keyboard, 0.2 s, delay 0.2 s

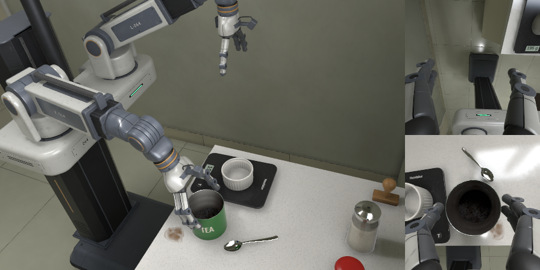R -94 739 600, 44 88 -16, -45 6 -89, 105, tips 0 -62 146, 12 60 147, -12 61 147. L 16 583 1036, 1 100 0, -44 0 -90, 126, tips 0 75 145, 12 -74 147, -12 -74 147. Camera 827, -9 65 76, 99 13 0

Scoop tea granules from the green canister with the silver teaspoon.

R> r9 w1
